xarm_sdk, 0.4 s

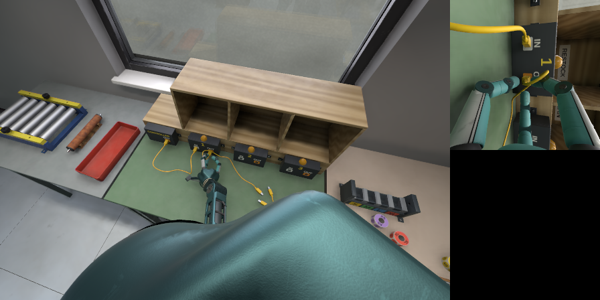R 473 -309 53, 74 -65 -21, -24 -53 81, 23, tips 0 -20 152, 17 10 152, -17 10 152. Base. Head -43 57. Camera 81 -48 854, 39 -37 -84, -69 -73 0
arm.set_servo_cartesian([472.7, -308.7, 52.8, 104.3, -32.9, 40.9])
arm.set_gripper_position(134)
arm.move_thumb(0.0, -20.4, 152.4)
arm.move_index(17.4, 10.0, 152.4)
arm.move_middle(-16.9, 9.8, 152.4)
base.move(0.0, 0.0, 0.0)
head.move(-43.4, 57.2)

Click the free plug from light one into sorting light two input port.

arm.set_servo_cartesian([443.8, -307.1, 60.7, 104.9, -32.8, 40.6])
arm.set_gripper_position(174)
arm.move_thumb(0.0, -22.9, 152.6)
arm.move_index(20.1, 11.3, 152.5)
arm.move_middle(-20.5, 11.5, 152.1)
